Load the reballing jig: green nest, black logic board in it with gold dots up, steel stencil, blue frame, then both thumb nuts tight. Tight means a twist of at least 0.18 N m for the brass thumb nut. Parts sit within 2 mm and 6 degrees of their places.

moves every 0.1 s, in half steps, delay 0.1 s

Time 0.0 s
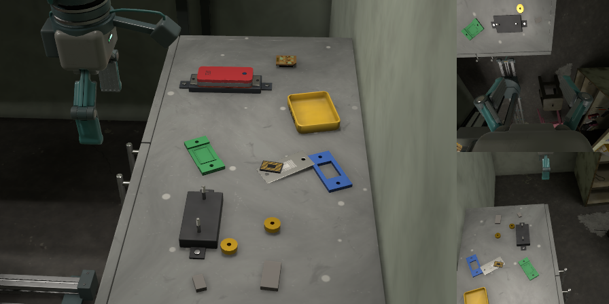C540 R457617410500600500493500400096e438567424

hold
B505500503
B517500512
B533500523
B547499533
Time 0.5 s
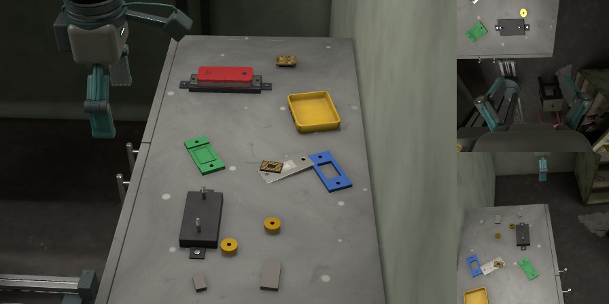C540 R464617413500600500495500400096e442567426

B554498538
B554496537
B546495532
B532496523
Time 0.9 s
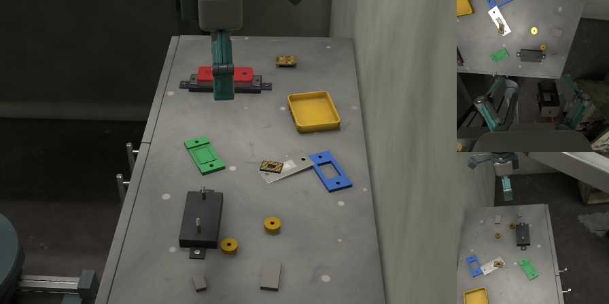C540 R498617432500600500506500400096e473567442

B515498512
hold
hold
hold
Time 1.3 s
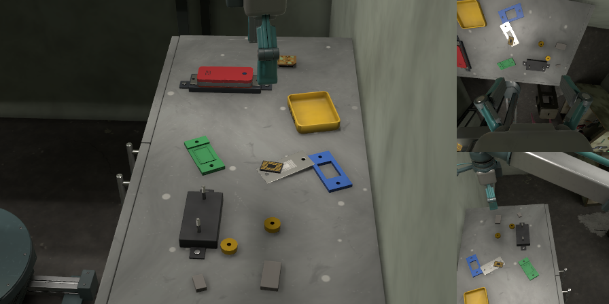C540 R508617439500600500509500400096e486567450

hold
hold
hold
R497508505500504500460
R494516511500510500460
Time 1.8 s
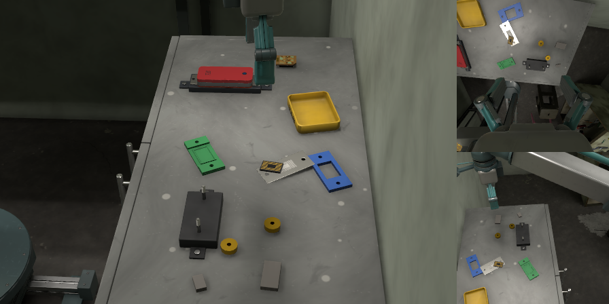C540 R507617438500600500509500400096e485567449

R485530521500520500460
R480544529500530500460
R472560539500540500500
R467570548500548500500
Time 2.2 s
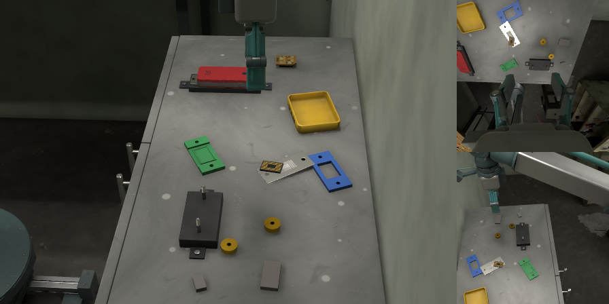C540 R505622441500600500498500400061e484570451

R464576552500552500500
R464580554500554500500
R464582554500556500500
R464582554500556500500
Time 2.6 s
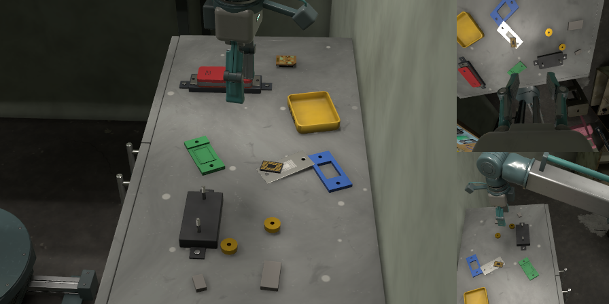C540 R500632448500600500475500403052e478580459

R462582554500556500500
R462582554500556500500
R462582556500554500500
R462582556500554500500
